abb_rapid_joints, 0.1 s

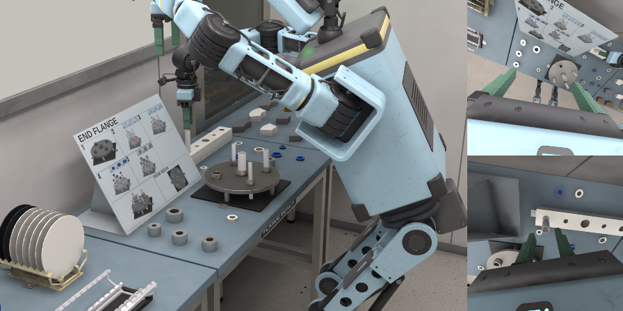R joints 122 32 -102 81 -83 81 -141, 587 -192 148, 0 2 -100, 15 -99 -2, 38. L joints 149 21 -86 68 -66 115 -127, 521 142 481, 0 0 -100, 0 -100 0, 110. Torso joints 403. Base. Camera -121 1867 908, 24 -90 -37, -97 -26 -1
T_ROB_R: MoveAbsJ [122.4,31.8,-101.9,80.8,-83.3,81.3,-140.7], vmax, fine, tool0;
T_ROB_R: g_MoveTo 38.2;
T_ROB_L: MoveAbsJ [149.3,21.2,-85.7,67.9,-66.3,115.0,-126.7], vmax, fine, tool0;
T_ROB_L: g_MoveTo 110.0;
Set_torso [402.5];
Set_base [0.0,0.0,0.0];

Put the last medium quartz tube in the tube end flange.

T_ROB_R: MoveAbsJ [122.3,31.3,-101.9,79.8,-83.6,81.3,-141.2], vmax, fine, tool0;
Set_base [-0.2,-0.1,0.0];
